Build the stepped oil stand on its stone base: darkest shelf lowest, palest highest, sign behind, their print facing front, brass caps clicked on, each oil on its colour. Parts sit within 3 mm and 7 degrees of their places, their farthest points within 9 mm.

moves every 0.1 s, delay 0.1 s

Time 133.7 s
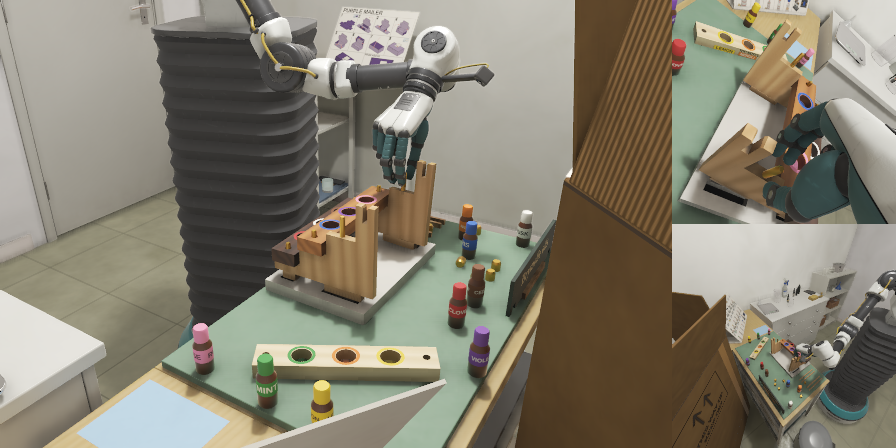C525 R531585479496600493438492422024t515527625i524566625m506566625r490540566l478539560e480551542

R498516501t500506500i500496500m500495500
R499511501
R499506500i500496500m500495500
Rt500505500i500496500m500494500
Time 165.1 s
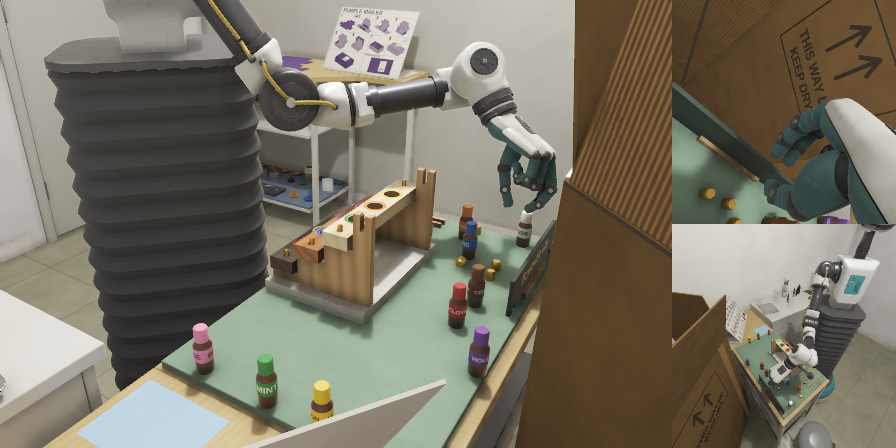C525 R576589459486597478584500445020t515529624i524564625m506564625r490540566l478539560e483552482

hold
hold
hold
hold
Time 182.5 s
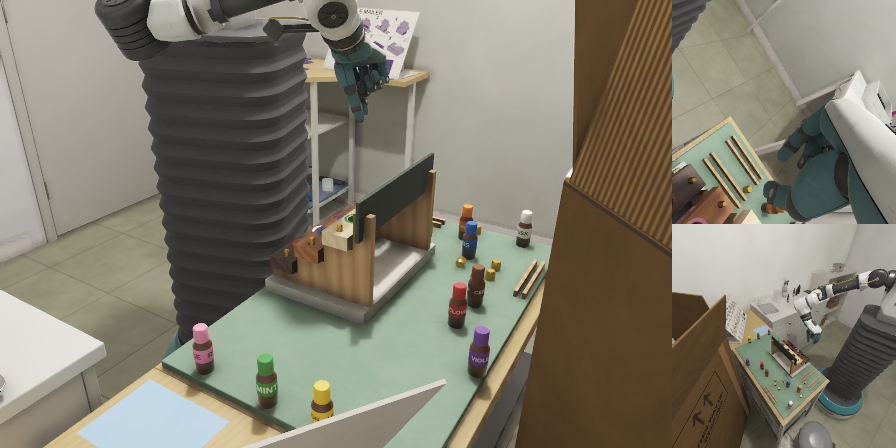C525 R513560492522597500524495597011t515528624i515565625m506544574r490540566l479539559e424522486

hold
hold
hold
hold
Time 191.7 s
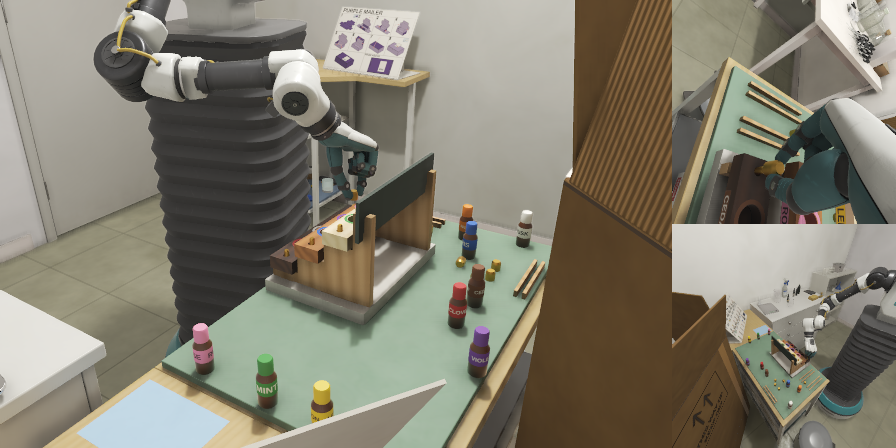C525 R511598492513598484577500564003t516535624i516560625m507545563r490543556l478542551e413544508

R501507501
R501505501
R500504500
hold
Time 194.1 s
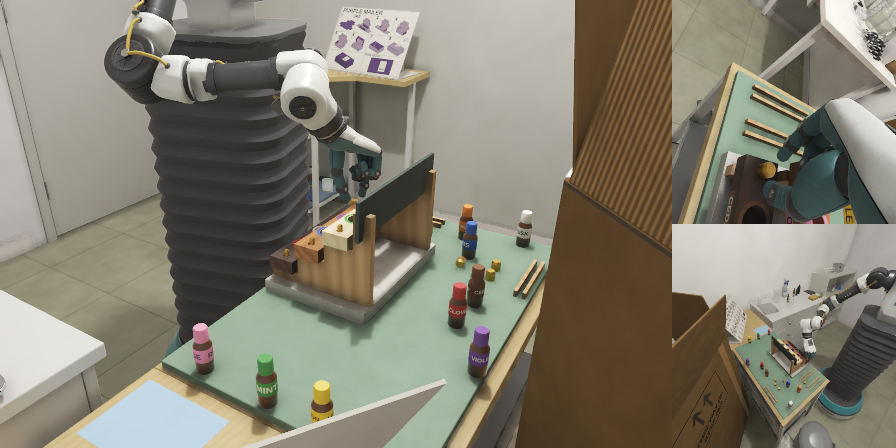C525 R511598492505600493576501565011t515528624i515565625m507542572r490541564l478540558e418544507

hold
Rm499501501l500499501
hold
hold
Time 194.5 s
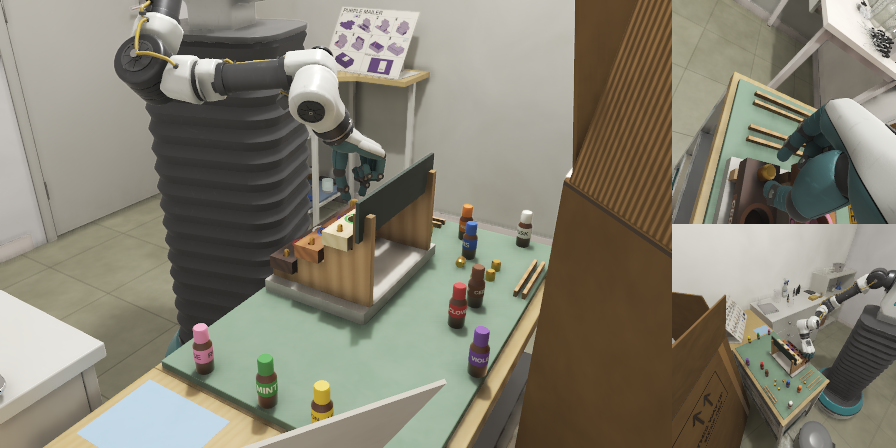C525 R511598492500600500576500565012t515528624i515565625m507543574r490541565l479540559e422544506

hold
R507497507
R512496512
R512497512
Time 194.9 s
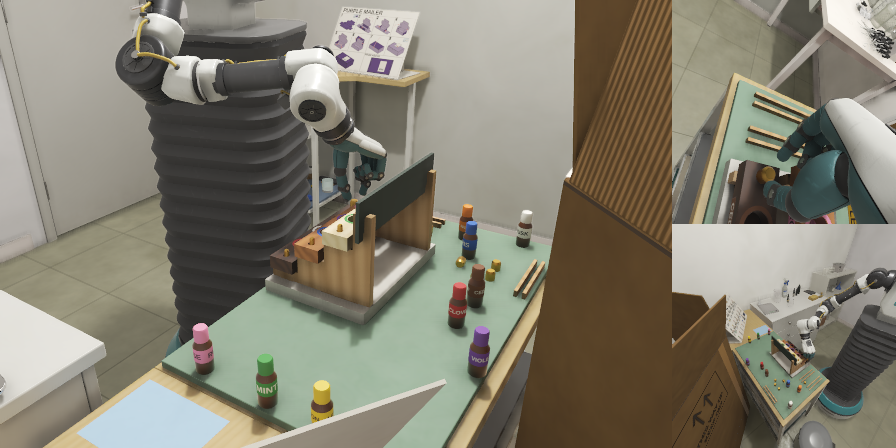C525 R512598494500600500576500565012t515528624i515565625m506544574r490541566l478539559e422545506

R508499509
R504503504
R501505502
R499507501
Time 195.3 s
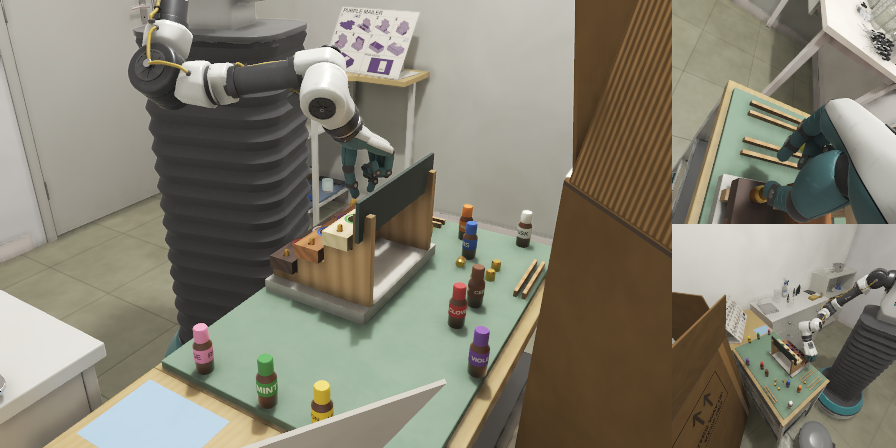C525 R515598496500600500576500565012t515528624i515565625m506544574r490541566l478539559e426548510

R499508501
R499511501
R499512501
R499514501
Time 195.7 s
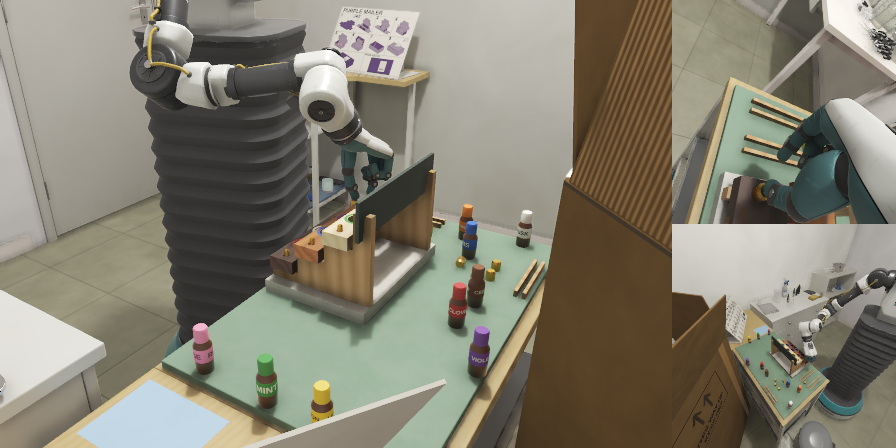C525 R515599496500600499576501565011t515529624i515565625m506544574r490541566l478539559e426549511

R499515501
R499516502t500498501
R499516503
R500516503t499498502
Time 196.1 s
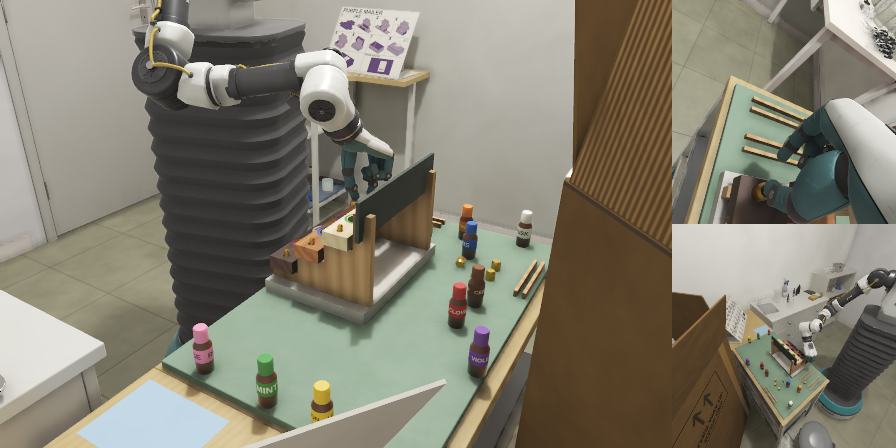C525 R515599496500600498576502565011t515529623i515565625m506544574r490541566l478539559e427549511

R500516503502500500500
hold
hold
hold
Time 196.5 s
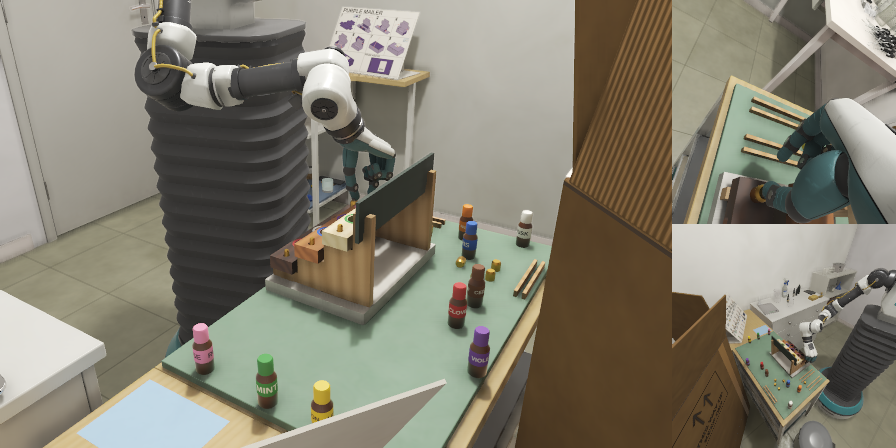C525 R515599496499600497576503565013t516527624i515565625m506544574r490541566l478539559e428550512

R498511501
R497505500
R498499500
R498494500
R493495495t499498501
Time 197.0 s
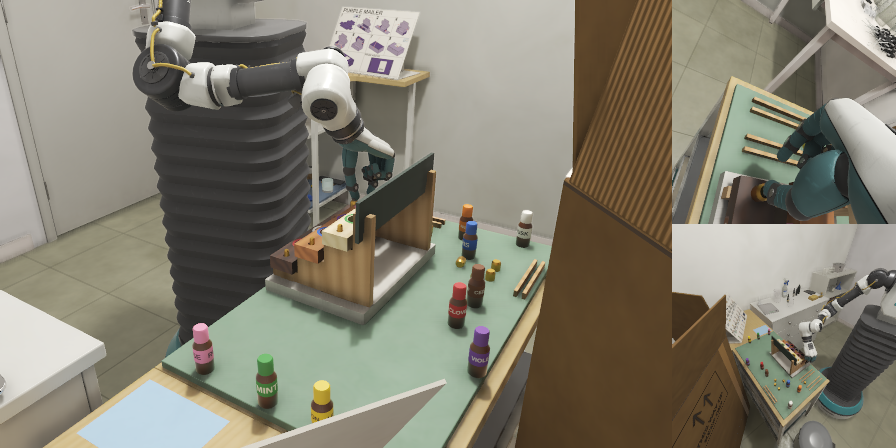C525 R515599496498600499576502565011t515529625i515565625m506544574r490541566l478539559e427549511

R487498490t500507500i501495500
R488505491t501509499
R494510496t501510499
R500510501t500508499i500495500
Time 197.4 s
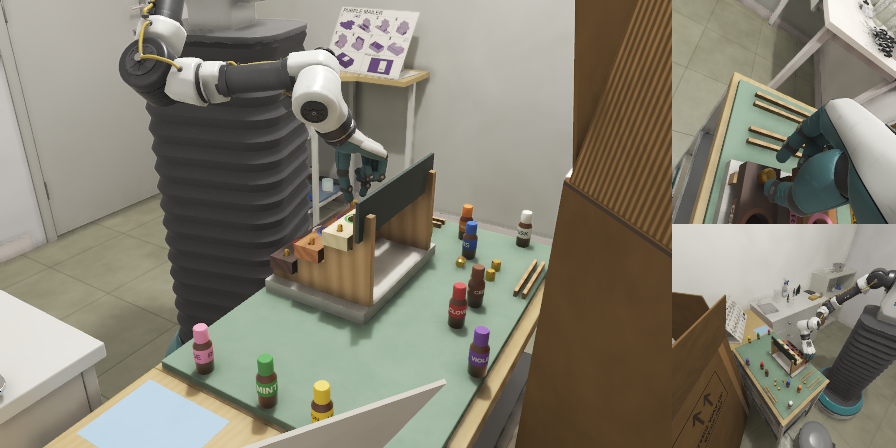C525 R511599493499600500576501565006t515532625i516562625m506544574r490541566l478539559e422546507

R501507501i500496500
R501504501t500504498i500498499
R501503501t501507497i501496498m500500497r500500498l501501498
R501498501r500500497
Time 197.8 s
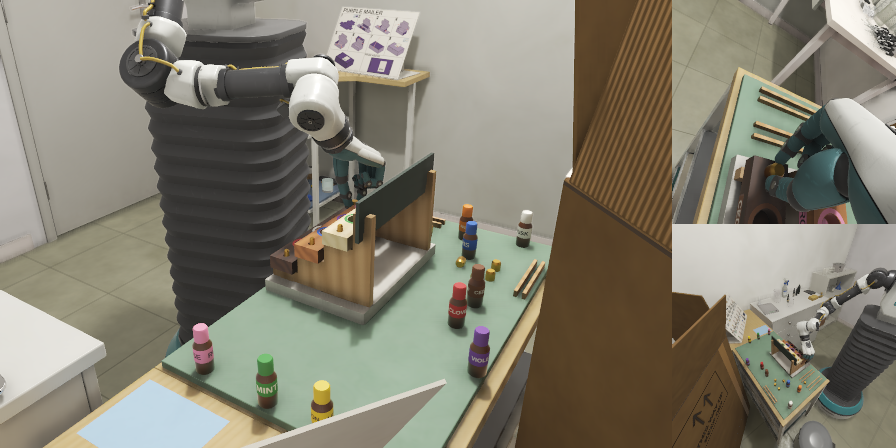C525 R511602493500600500576500565004t515534625i516561626m506544574r490541566l478539559e423547508

R501494501t501507498l501500497
R501494501i500496499m500500497r500500497l500500498
R501495502
hold
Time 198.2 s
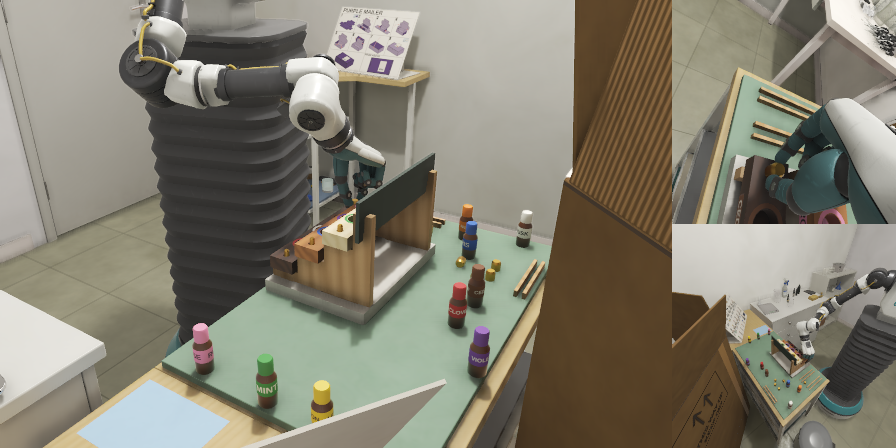C525 R511601493499600500576501565004t515534625i516561625m506544571r490541563l479539556e423546508

Rm500500498r500501498l500501499
hold
Rt500503499i500498499m500500499r500500499
R501498501t500499500i500501500m500500501r500499501l500499501
Rt500498500i500502500l500499501
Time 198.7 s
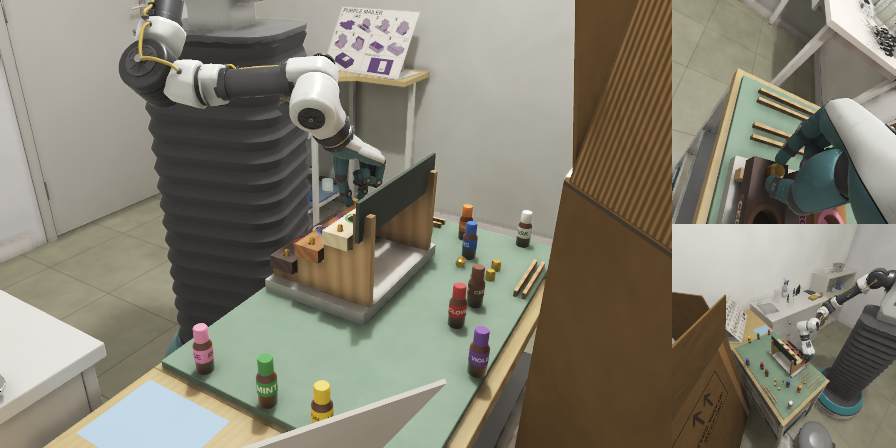C525 R511601493500600500576500565004t515534625i516561625m506544568r490541560l478540555e423546508

Rt500495500i500505500
Rt500495500
Rt500495500m500500501r500500501l500500501
Rm500500502r500500502l500500502
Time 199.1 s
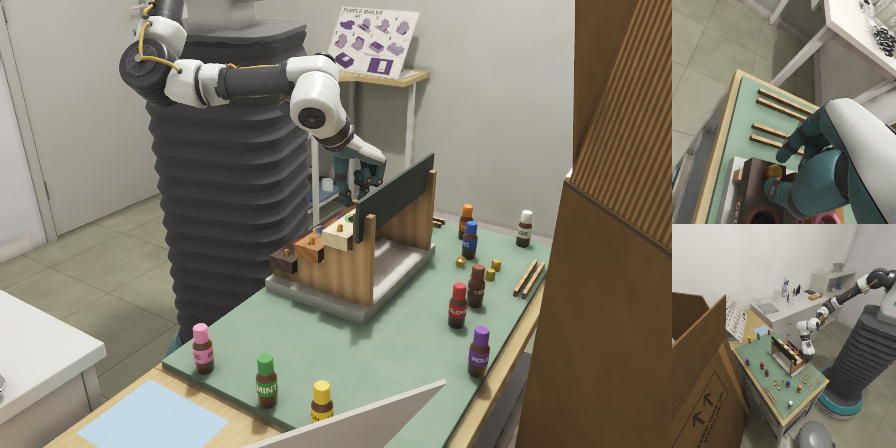C525 R511601493500600500576500565009t515530625i516564625m506544569r490540561l478539556e423546508

Rt500499500m500500502
R500494501500501500500m500500502r500500502l501500502
R501485502500503500500m500500502r500500502
R507476505500507500500r500500502l501500501
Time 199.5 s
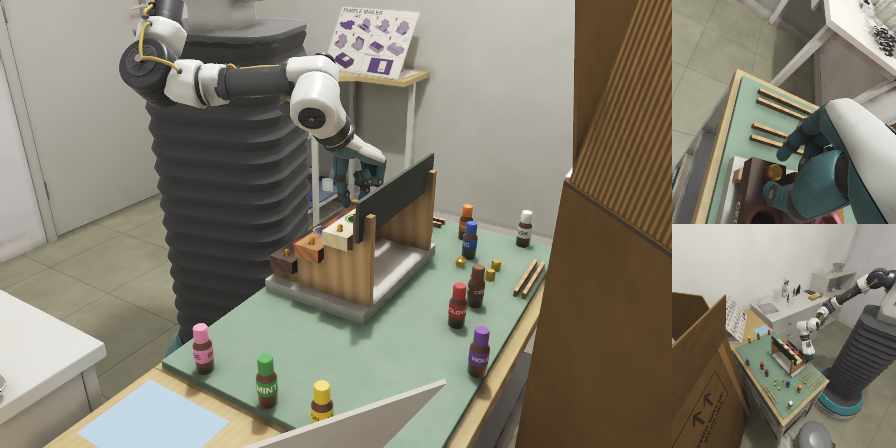C525 R511600493500600500576500565013t515527625i516565625m506544571r490540563l478539558e423546507

R517473509500513500500m500500502r500500502l500500501
R527476512500517500500
R535483513500519500500m500499501
R538492512500520500500
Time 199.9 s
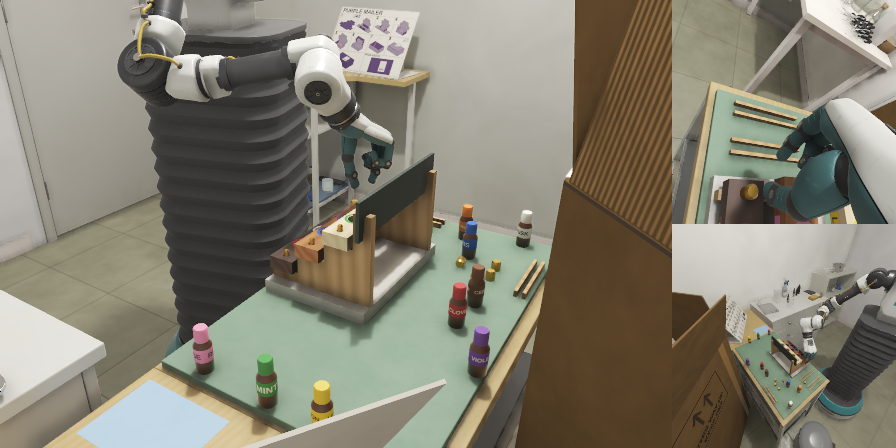C525 R517592495500600500585500552012t515527625i516565625m506544574r490540566l479539559e424547508

R538500509499520500500
R534507506499520500500
R531511503499520500500
R527514502500520500500
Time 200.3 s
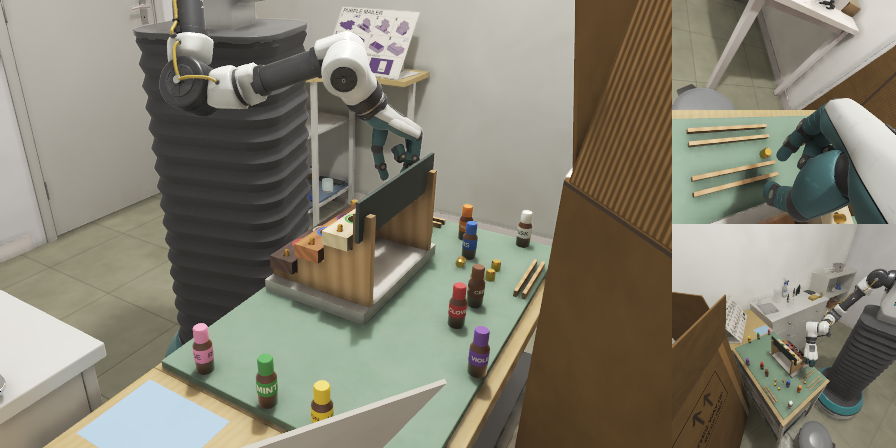C525 R531591498500600500596500528012t515527625i516565625m506543574r490540566l479539559e437556522

R523515501499520500500
R519516501499520500500
R517517501499521500500
R514517500499520500500
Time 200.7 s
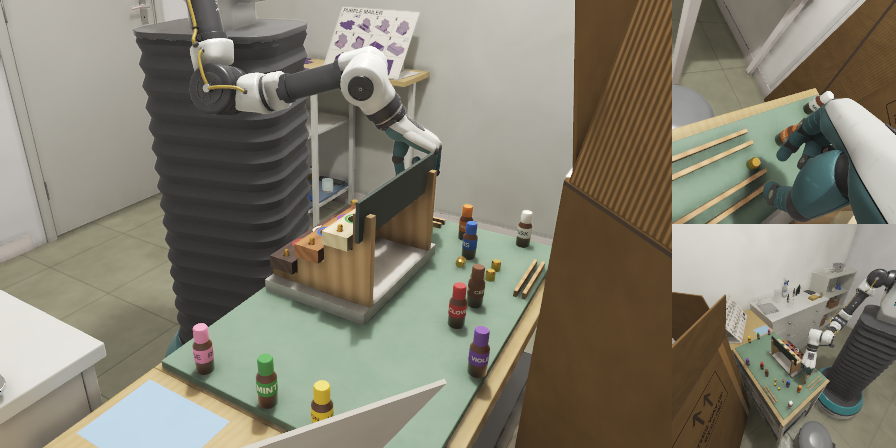C525 R541597498499600500600501501012t515527625i516565625m506543574r490540566l479539559e447559533

R511517500499520500500
R509516500499520499500
R507515501499520499500
R505514501499520500500
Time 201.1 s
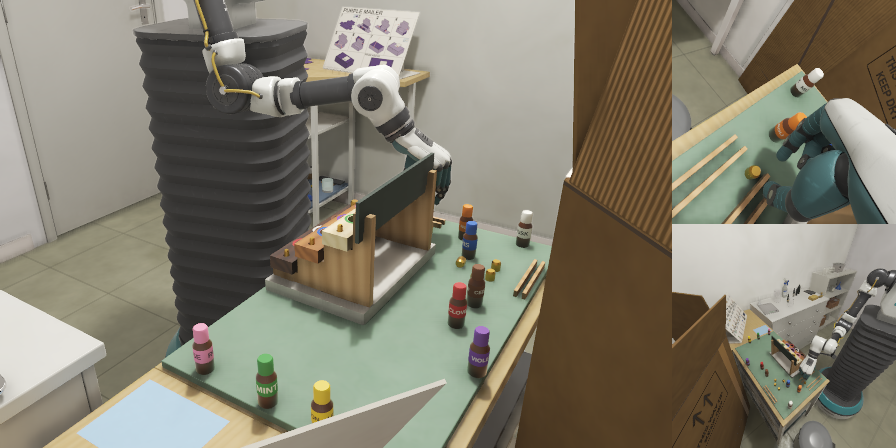C525 R546604498499600500596501473012t515527625i516565625m506543574r490540566l479539559e453560541

R504513501499519500500
R502511501500517500500
R501508501500513500500
R500504501499508500500
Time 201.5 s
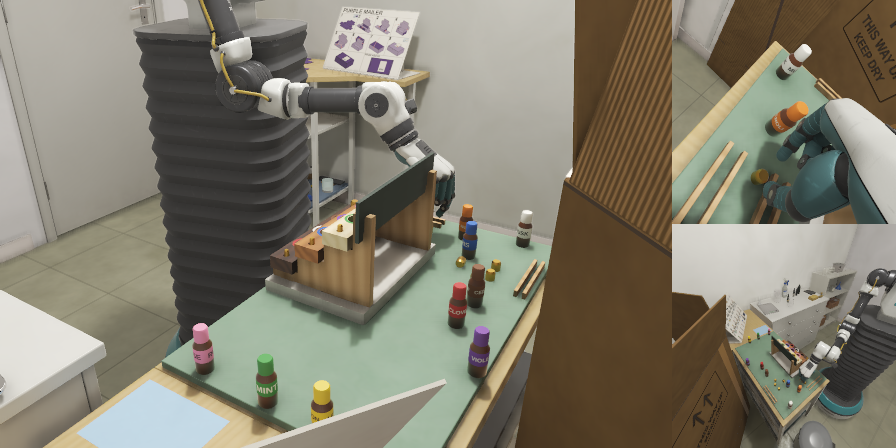C525 R548610498499600500587501450012t515527625i516565625m506543574r490540566l479539559e456561547

R500501501499504500500
hold
hold
hold
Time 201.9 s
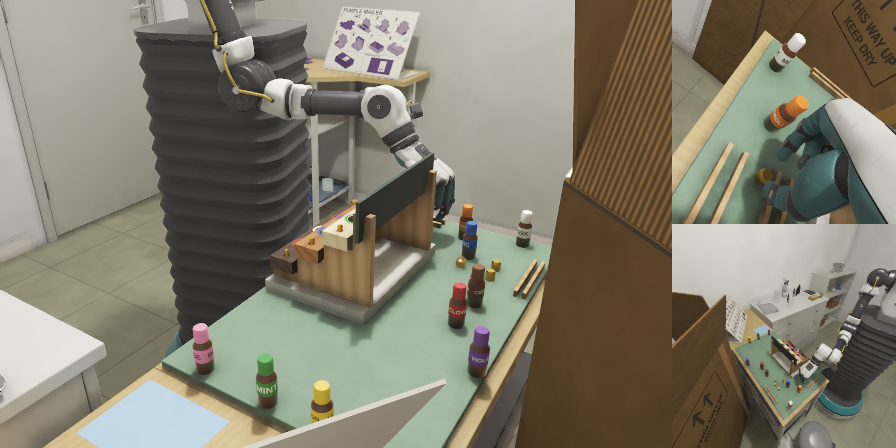C525 R548611498499600500582500443012t515527625i516565625m506543574r490540566l479539559e457561549

hold
hold
R499498502
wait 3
R499504500
R499510500
R499513500
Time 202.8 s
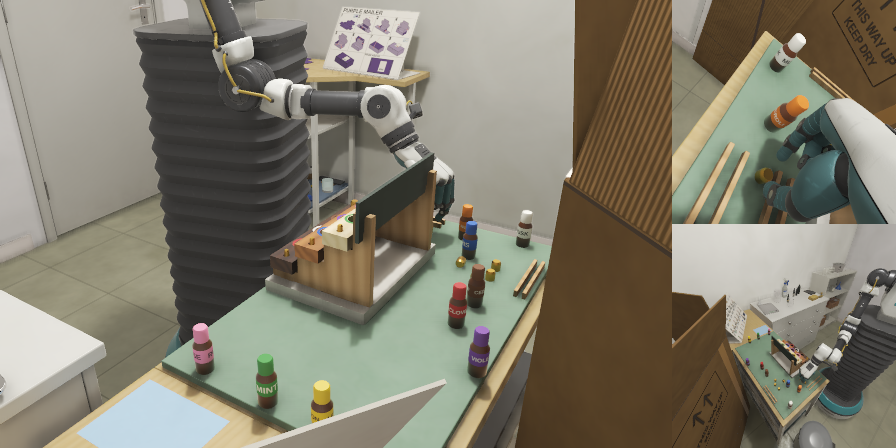C525 R548612498499600500582500443012t515527625i516565625m506543574r490540566l479539559e457561549

R500511501t500506500i499497501
R500508501
R500505501t500506500i500496500
Rt500505500i501493500
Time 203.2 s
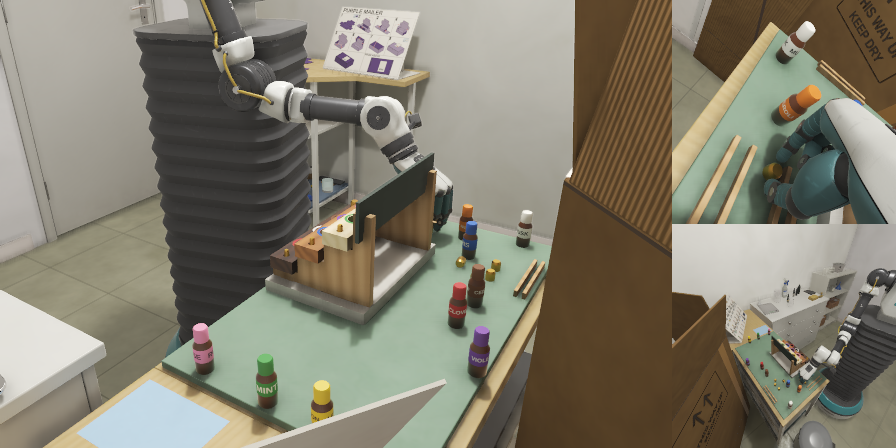C525 R547617498499600500582500443007t515531625i515564626m506543574r490540566l479539559e457561549

Rt500505500i501493500
R499499501t500503499i500497499
Rt501508497i501494497m500500499r500500499l500500499
Rt502512495i502490495m500500497r500500497l501500497
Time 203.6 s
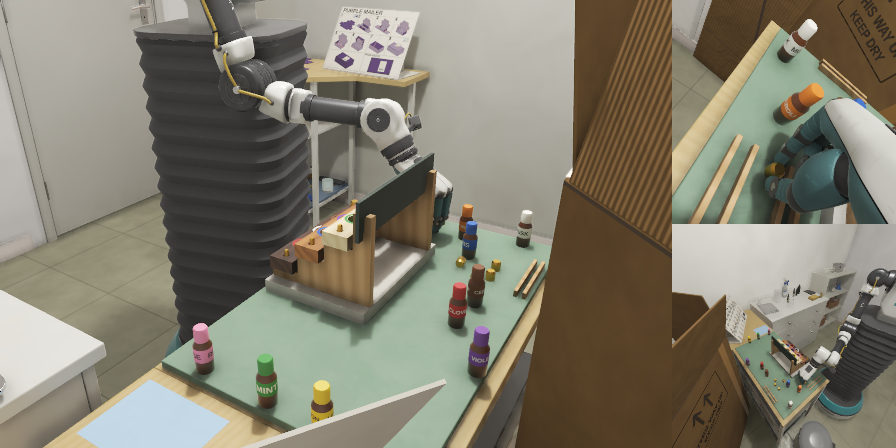C525 R547618498499600500582500443004t515533625i515560627m506543574r490540566l479539559e457561549

Rt501512496i502489496
Rm500500497r500500497
R500493501500501500500m500500497r500500497l501500498
R500483501500503500500m500500497l500500498
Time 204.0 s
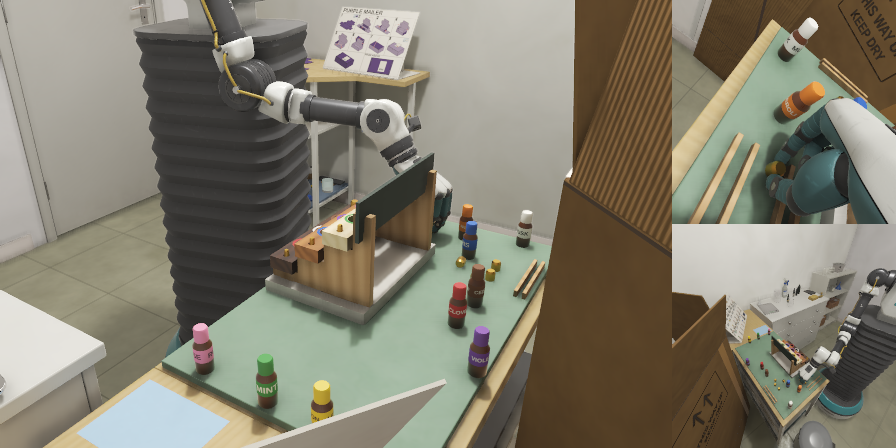C525 R547618498499600500582500443002t515535624i516560625m506543571r491540563l479539557e457561549

R500471501500508499500m500500497r500500497l500500498
R498463501500513500500m500500497r499500497l500500498
R496460500500517500500
R495458499500519500500t502511497m500500497r500501497l500501498
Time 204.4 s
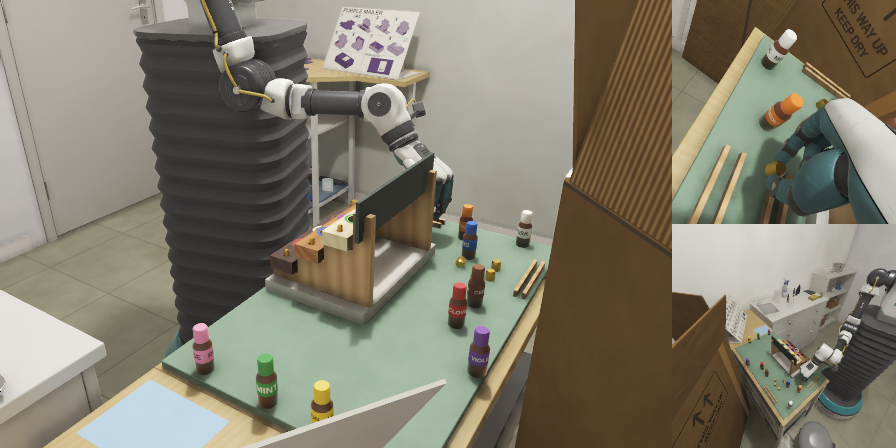C525 R547609498500600500576500436002t515535624i516560625m506544567r490540560l479539554e457561550

R494461499500520500500
R493463499500520500500
R491467498500520501500m500501498r499501499l500501499
R490470497500520501500
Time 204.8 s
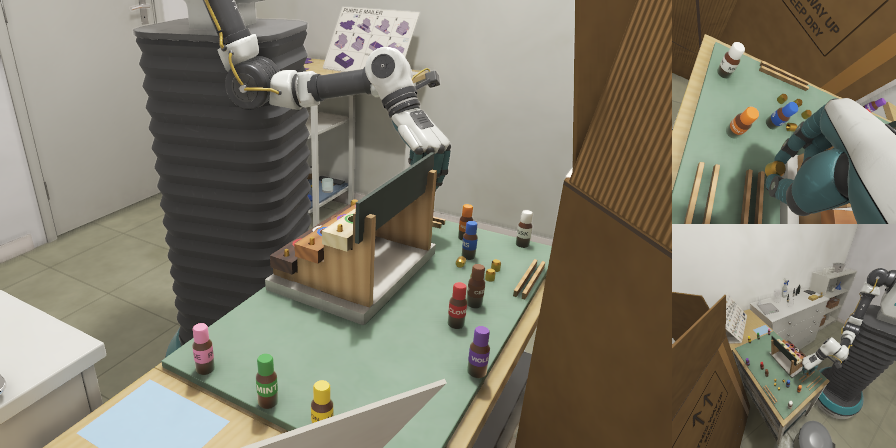C525 R545594497500600500557500418002t515535624i516560625m507544565r491541557l479540552e460560553

R489473496500520500500
R487476495499520500500r500502499l500501499
R486479494499520500500
R485482493500520501500
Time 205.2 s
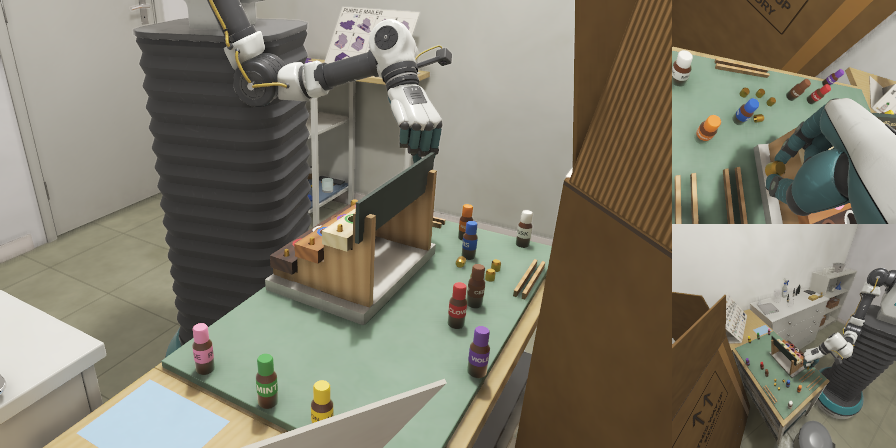C525 R541584495500600500533500406003t515535624i516560625m507545563r490542556l478541551e464559554

R485486492500520500500
R483490491500520501500
R481494491500520501500
R479498490500520500500
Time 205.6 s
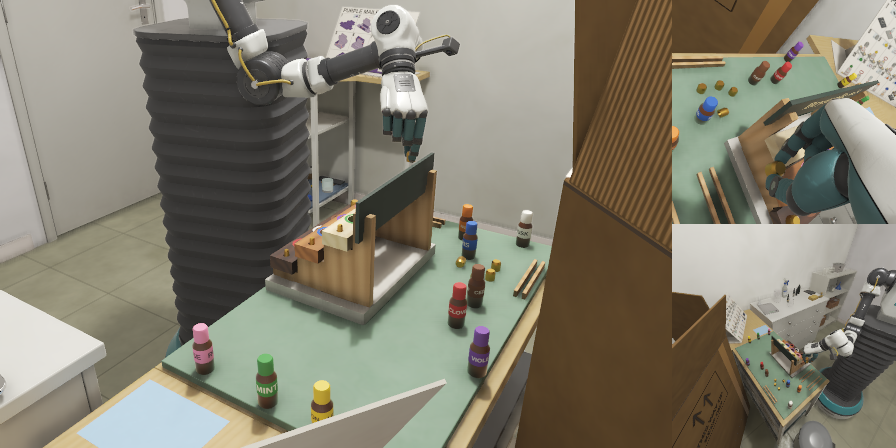C525 R535579492500600500506500400003t515535624i516560625m507545563r490543556l478542551e466558552

R477504490500520500500
R476510489500519500500
R478514491500516501500
R483517494500513501500
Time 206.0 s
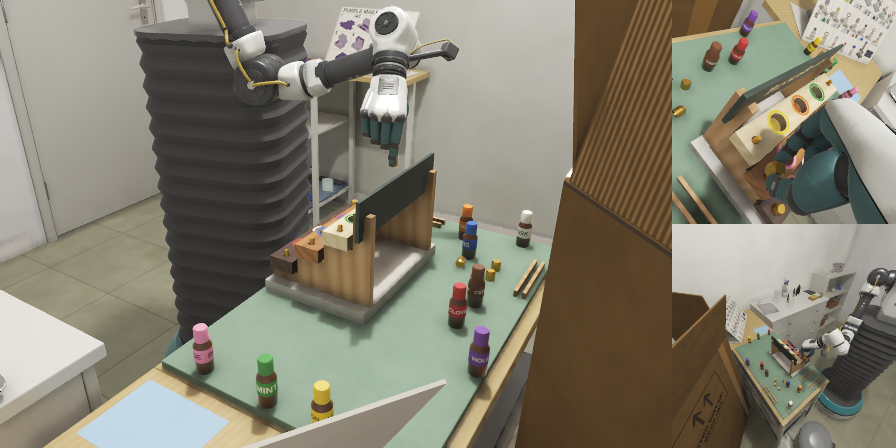C525 R526580488500600500479500402003t515535624i516560625m507545563r490543556l478542551e464558548

R489513498500509500500
R496506500
R499500501
hold
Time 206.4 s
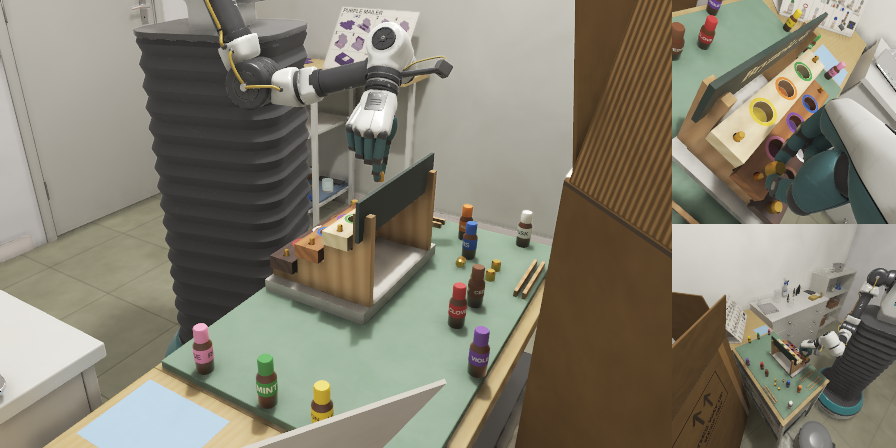C525 R521586486500600500466500406003t515535624i516560625m507545563r490543556l478542551e461559547

hold
R500505502
R500511502
R499514502
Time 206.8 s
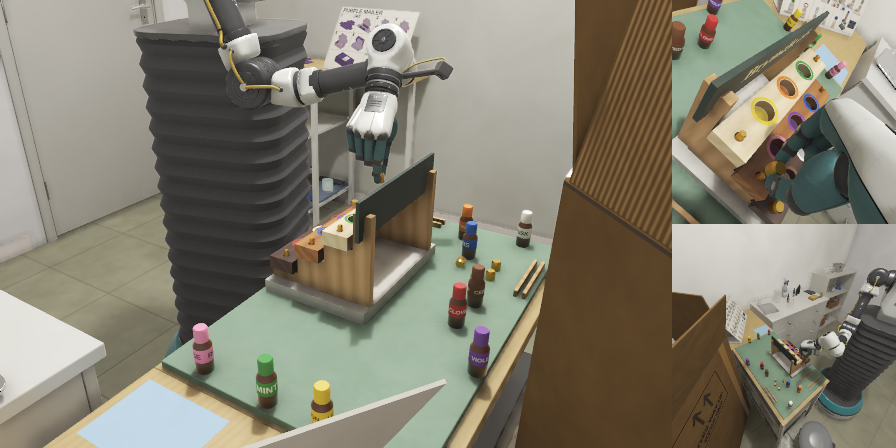C525 R521587486500600500466500406003t515535624i516560625m507545563r490543556l478542551e461559547

R499511502
R500508502
R500506502
R500505501
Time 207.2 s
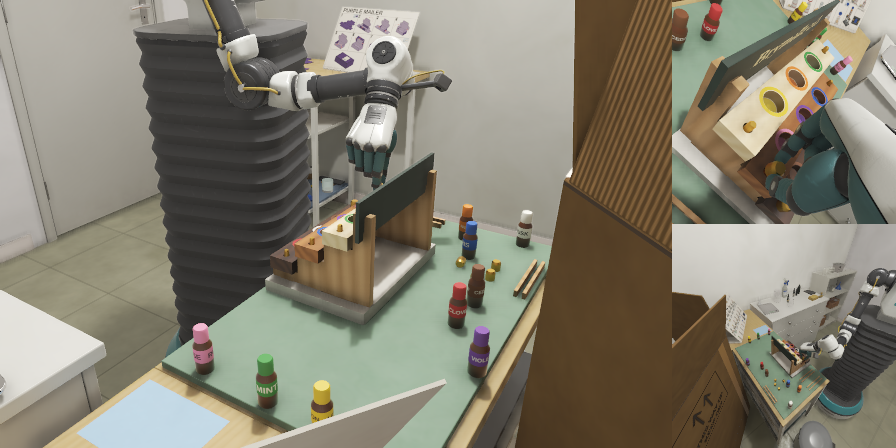C525 R521592486500600500466500406003t515535624i516560625m507545563r490543556l478542551e460559547

R500503501
R500501501
hold
hold
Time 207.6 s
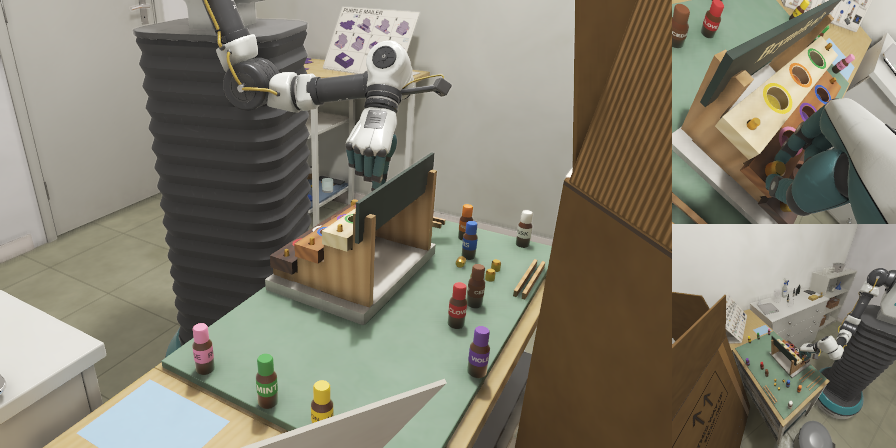C525 R521594486500600500466500406003t515535624i516560625m507545563r490543556l478542551e460560548

hold
Rt501506498i501494498
Rt500499500i500499500
Rt500498500i500502500
Rt500496500i500504500
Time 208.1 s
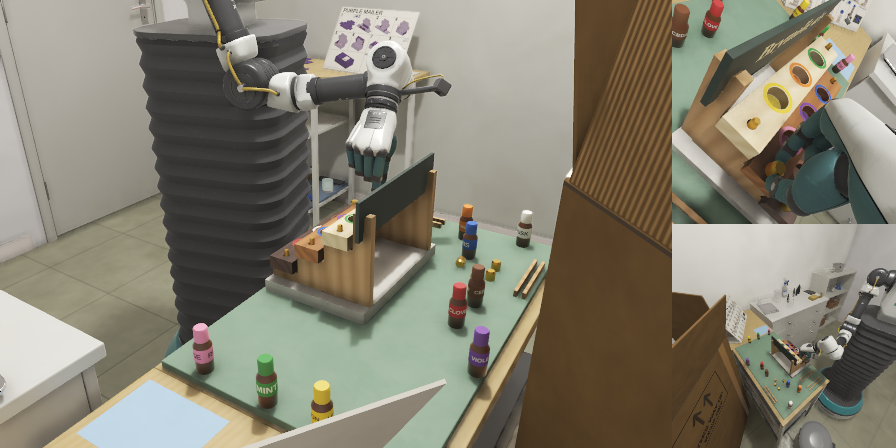C525 R521594486500600500466500406004t515534624i516561625m507545563r490543556l478542551e460560548

Rt500496500i500504500
hold
Rt500497500m500499504r500499502l500499501
Ri499500500m500500506r500498506l501498505
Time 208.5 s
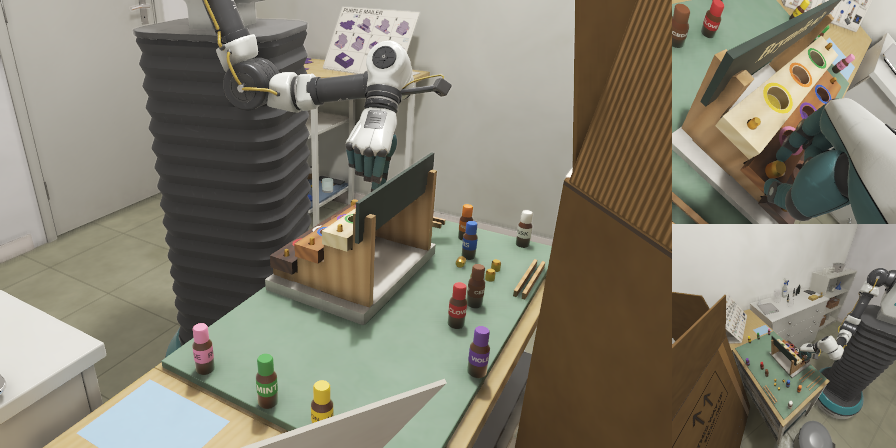C525 R521594486500600500466500406010t515530624i516565625m507545563r490543556l478542551e460560548

R499494501i499500500m500500506r500498504l500498504
R499487501m500500503r500499507l501498506
R499483497m500500502r500499505
R497485489m500500502r500499505l501499504
